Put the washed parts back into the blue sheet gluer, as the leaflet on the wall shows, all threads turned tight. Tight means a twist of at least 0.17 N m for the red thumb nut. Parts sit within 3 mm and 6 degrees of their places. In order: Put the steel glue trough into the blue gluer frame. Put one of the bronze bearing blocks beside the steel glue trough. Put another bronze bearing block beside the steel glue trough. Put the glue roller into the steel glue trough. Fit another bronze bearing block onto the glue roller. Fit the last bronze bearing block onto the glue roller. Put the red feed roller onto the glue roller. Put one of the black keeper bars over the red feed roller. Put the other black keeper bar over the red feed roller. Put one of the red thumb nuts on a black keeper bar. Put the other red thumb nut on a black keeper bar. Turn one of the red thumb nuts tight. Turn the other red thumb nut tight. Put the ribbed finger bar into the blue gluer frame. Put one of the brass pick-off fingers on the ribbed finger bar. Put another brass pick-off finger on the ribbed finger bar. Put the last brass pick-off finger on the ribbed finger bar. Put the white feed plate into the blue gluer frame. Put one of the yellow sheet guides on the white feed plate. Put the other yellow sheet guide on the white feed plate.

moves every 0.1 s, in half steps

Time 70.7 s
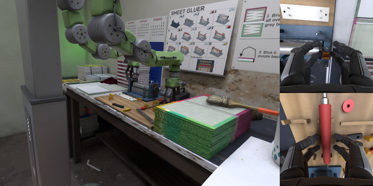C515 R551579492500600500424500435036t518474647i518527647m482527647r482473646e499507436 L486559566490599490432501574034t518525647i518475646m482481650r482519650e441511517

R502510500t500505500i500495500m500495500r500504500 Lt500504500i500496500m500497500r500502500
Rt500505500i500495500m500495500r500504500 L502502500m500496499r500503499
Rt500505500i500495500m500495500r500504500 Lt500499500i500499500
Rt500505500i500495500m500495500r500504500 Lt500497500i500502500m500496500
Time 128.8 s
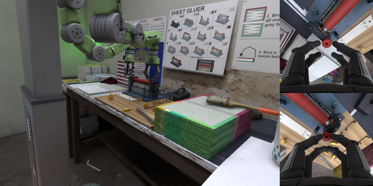C515 R521550518501600499599499486017t519484646i518517646m482506642r482494642e490488447 L480551565495600501491500400030t518523646i518477647m482477647r482523647e435514511

hold
R504506500
hold
hold
R504502498500502502500 L502504500500502500500t500498500i500503500m500503500r500497500
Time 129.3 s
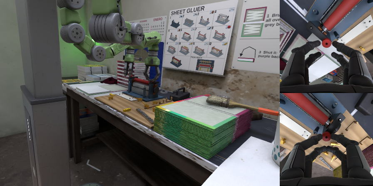C515 R521551518501600499599499486017t519484646i518517646m482506642r482494642e490489447 L480551565495600501491500400030t518523646i518477647m482477647r482523647e435514511

R504502496502504502500t500512496i500482494m500495499r500505498 L502506500500506500500t500495500i500505500m500505500r500495500
R502502496502510502500t500511496i500484494m500496499r500504498 L504504502500510500500i500505500m500505500r500495500
R500502498500522500500m500496499r500503499 L504502502500522500500t500495500i500505500m500505500r500495500
R494502501498560500500t500511496i500485495m500497499 L505500508500560500500t500498499i500503499m500503499r500497499
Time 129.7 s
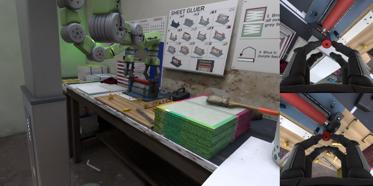C515 R520551518500600500597500474018t519483646i518517646m482506643r482494642e490490447 L480551565495600501478500402022t518519647i518481647m482483647r482517647e434514511

R489502505496598502500i500486495r500502499 L508500513500598502500t500495498i500507497m500507497r500493497
R489502509496620504500 L512500515500618502500t500492497i500512495m500510496r500490496
R491502511496626504500t500510497m500497499 L515502512500624500500t500492497m500510496r500490496
R494502515496626504500r500502499 L517500508500624500500t500491497i500512496m500508497r500492497
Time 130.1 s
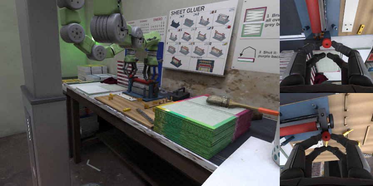C515 R518551520497600499546500411018t519483647i518517646m482507643r482493643e490493449 L482551568497600505413500450019t518518646i518483646m482492643r482508643e435513511

R496502515498626504500i500487495e504510516 L519500504500624500500t500490497
R502502516498626504500 L520500502500624500500t500491497i500512496
R504502516500624502500 L522500498500626500500
R508502515500624502500 L519500494500624500500
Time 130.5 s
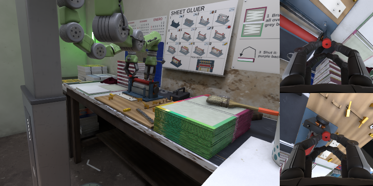C515 R518551524496600502461500408018t519483647i518517646m482506643r482493643e491496451 L486551568502600505406500535018t519518646i518483646m482493642r482507642e435510511

R511502513500626500500 L517500490500624500500
R515502510500626502500 L515500486500624500500
R517504508500624500500 L512500485500624500500
R519502506500624500500 L508502483500624500500
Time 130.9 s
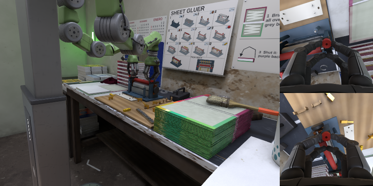C515 R520551526499600505404500471018t518483647i518517646m482506643r482493643e492500452 L489551566505600502467500594018t519517646i518483646m482493642r482507642e434508510

R520502502500624500500 L506500481500624500500
R520502498500626502500 L502500482500624500500
R519502494500626502500 L498500482500626500500
R517502490500626500500 L494500485500626502500
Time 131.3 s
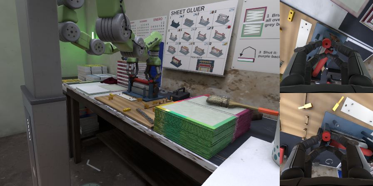C515 R524551525502600504417500556018t518483647i518517646m482506643r482493643e493503453 L488551562505600498552500586018t519517646i518483646m482493642r482507642e433505509

R515502486500624500500 L490502487500626502500
R512504485500624500500 L489500489500624500500
R510504483500624500500 L487500493500624500500
R506502481500626500500 L486500498500626500500
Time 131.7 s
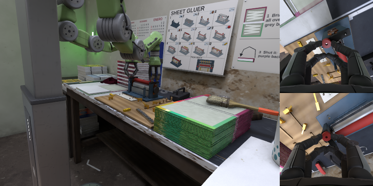C515 R526551522505600501490500599018t519484647i518518646m482506643r482493643e493506453 L485551560501600495599500515018t519517646i518483646m482493642r482507642e432500508

R502502482500626500500 L484500500500626500500
R498504482500626500500 L486500504500626500500
R494504485500624500500 L487502508500624502500
R492502487500624500500 L489500511500624502500
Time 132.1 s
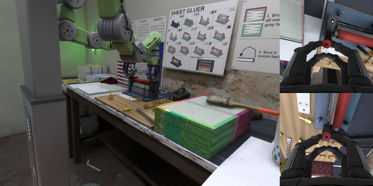C515 R524551519504600497570500571018t519484647i518518646m482506643r482493643e493508453 L481551561496600496575500434018t519517646i518483646m482493642r482507642e431495507

R491502489500616500500 L493500513500616500500
R495502492500576500500 L497502508500576500500
L500500504500532500500
R504502498500506502500
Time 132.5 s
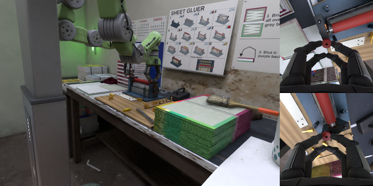C515 R523551518502600495594500534018t519484647i518518646m482506643r482493643e493510452 L480551563495600498538500407018t519517646i518483646m482493642r482507642e431493507

hold
hold
R506502499500490500500t500507497i500490497m500498499r500502499 L504500498500490500500t500493498i501510497m500502500r500498500
R508502501500474498500t500503499i500496499m500499500r500501500 L506500495500476500500t500498499i500503499m500501500r500499500
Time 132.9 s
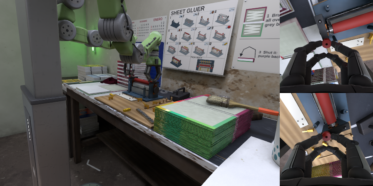C515 R523551518501600496593500536018t519483647i518518646m482506643r482493643e493510452 L480551562496600498542500409019t519518646i518483646m482493643r482507643e431493507

R510502503500440498500t500499500i500501500m500501500r500499500 L509500493500442500500t500501500i500499500m500499500r500501500
R515500506500408500500t500499500i500502500 L511498489500408500500t500501500i500499500m500499500r500501500
R515498510500390500500t500498500i500502500m500502500r500498500 L515496488500388500500t500502500i500498500m500498500r500502500
R513496513500386500500t500498500i500502500m500503500r500497500 L517496490500384500500t500502500i500498500m500497500r500503500
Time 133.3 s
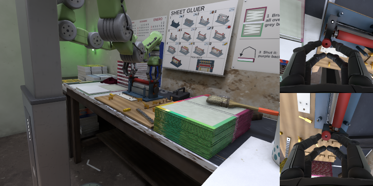C515 R525551519504600498553500585024t519480647i518520647m482508643r482492643e493509453 L482551560498600496588500452024t518520647i518480647m482492643r482508643e431496507

R508498515500388500500t500496500i500504500m500508501r500493501 L519500494500382500500t500503500i500498500m500496500r500504500
R504500516500388500500t500497499m500510502r500490502 L518500498500382500500t500501500m500497500r500503500
R502502516500388500500i500501500m500510503r500490503 L518502500500384500500m500493502r500507502
R500502514500388500500m500508503 L519500504500384500500m500492503r500508503
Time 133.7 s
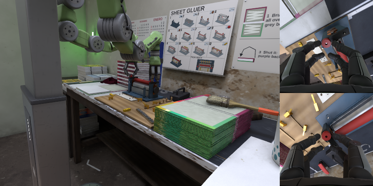C515 R526551523505600501477500597030t519477646i518523647m482518645r482482645e493507453 L486551560502600496595499532027t518521647i518479647m482486644r482514644e432500508

R496500515500388500500r500495502 L517500506500384500500t500501500m500492503r500508503
R493500513500386500500 L515500510500384500500t500501500m500494502r500506502
R491502509502388500500 L511502511500384500500i500499500m500496501r500504501
R489502507502388500500m500501500 L510502515500384500500
